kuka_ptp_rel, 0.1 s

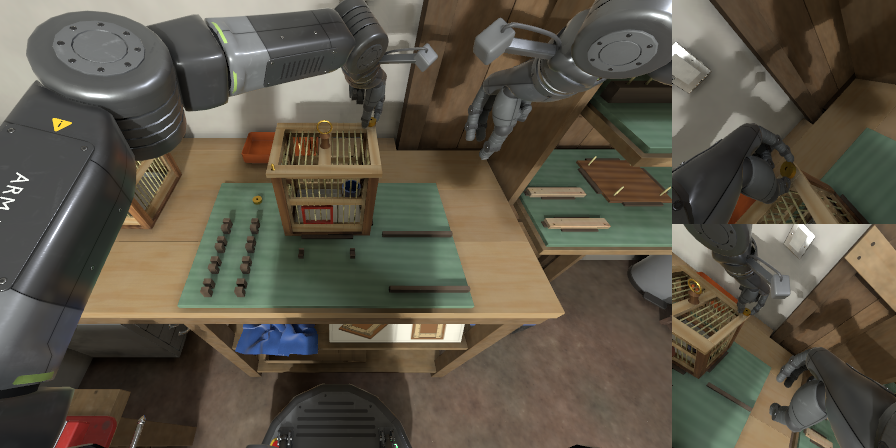R joints 123 58 -102 118 -101 77 -119, 459 -231 1128, 0 0 -100, 100 0 0, 30, tips 15 24 125, 24 69 125, 6 69 125, -10 40 66, -21 39 60. L joints 106 -1 -108 54 85 -54 47, 643 -78 1057, 4 -3 -100, -96 26 -5, 5, tips 5 -32 124, 25 -60 125, 7 -44 69, -10 -42 61, -22 -40 56. Torso joints 311. Base. Head 0 50. Camera 83 -2 1396, 62 0 -79, 0 -100 0

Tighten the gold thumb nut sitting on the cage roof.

R: GRIP(30.0)
L: PTP_REL {A1 -0.03, A2 -0.03, A3 0.01, A4 -0.08, A5 0.02, A6 0.00, A7 -0.05}
L: GRIP(0.0)
L: SET_thumb({thumb_x -1.3, thumb_y -1.2, thumb_z 0.7})
L: SET_index({index_x -0.1, index_y 1.3, index_z 0.0})
